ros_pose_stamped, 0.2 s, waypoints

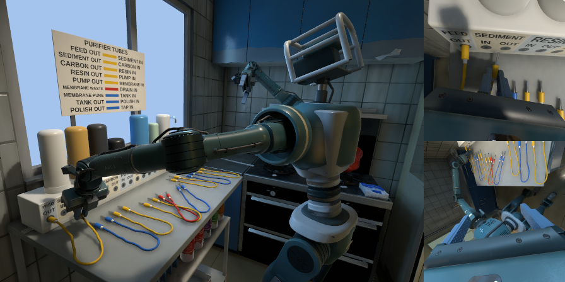R 451 -70 437, -32 65 -69, 35 -60 -72, 110. L 429 690 41, 49 12 -87, 24 -97 0, 12. Base. Camera -293 778 431, 74 -64 -22, -65 -76 4
right_pose: {position: {x: 0.4510, y: -0.0701, z: 0.4374}, orientation: {x: -0.890, y: -0.231, z: 0.080, w: 0.385}}
right_gripper: {position: 0.1100}
left_pose: {position: {x: 0.4287, y: 0.6904, z: 0.0411}, orientation: {x: -0.959, y: -0.116, z: -0.257, w: 0.032}}
left_gripper: {position: 0.0124}
base: {forward: 0.0000, left: 0.0000, turn_left: 0.000}

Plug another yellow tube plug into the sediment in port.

right_pose: {position: {x: 0.4510, y: -0.0698, z: 0.4374}, orientation: {x: -0.892, y: -0.228, z: 0.081, w: 0.382}}
left_pose: {position: {x: 0.4231, y: 0.7016, z: 0.0454}, orientation: {x: -0.950, y: -0.174, z: -0.254, w: 0.048}}
left_gripper: {position: 0.0000}
base: {forward: 0.0005, left: 0.0004, turn_left: -0.001}
